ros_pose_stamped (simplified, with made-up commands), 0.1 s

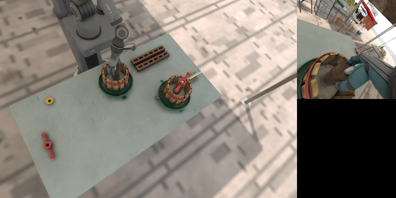R 387 -6 954, -2 1 -100, 50 -86 -1, 46, tips 13 10 104, 20 69 105, 5 68 105. Base. Camera 856 -231 1775, -25 32 -92, 56 82 13
pose: {position: {x: 0.3868, y: -0.0065, z: 0.9538}, orientation: {x: -0.966, y: -0.260, z: 0.007, w: 0.006}}
gripper: {position: 0.0460}
thumb: {thumb_x: 0.0128, thumb_y: 0.0100, thumb_z: 0.1043}
index: {index_x: 0.0203, index_y: 0.0686, index_z: 0.1053}
middle: {middle_x: 0.0050, middle_y: 0.0685, middle_z: 0.1050}
base: {forward: 0.0000, left: 0.0000, turn_left: 0.000}

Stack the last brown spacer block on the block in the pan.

pose: {position: {x: 0.3873, y: -0.0070, z: 0.9548}, orientation: {x: -0.965, y: -0.260, z: 0.007, w: 0.006}}
gripper: {position: 0.0491}
thumb: {thumb_x: 0.0129, thumb_y: 0.0088, thumb_z: 0.1042}
index: {index_x: 0.0202, index_y: 0.0701, index_z: 0.1051}
middle: {middle_x: 0.0050, middle_y: 0.0705, middle_z: 0.1050}
base: {forward: 0.0000, left: 0.0002, turn_left: 0.000}
